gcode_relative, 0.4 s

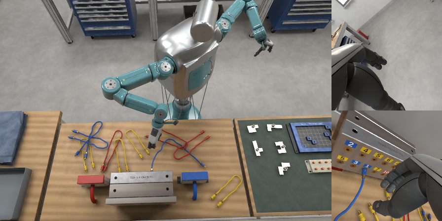R 274 -503 240, -1 0 -100, 34 -94 0, 28, tips 15 25 124, 21 69 125, 4 68 125. L 269 502 238, 0 0 -100, -34 -94 0, 96, tips 15 12 123, 21 -106 124, 4 -106 125. Base. Camera 605 -696 1354, -36 30 -89, 66 75 -2

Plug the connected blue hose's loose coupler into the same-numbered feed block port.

T1 G91 G1 X0.3 Y-0.2 Z0.3 A0.0 B0.0 C0.0 S28.5
M100 (base) -1.9 -67.3 -8.1
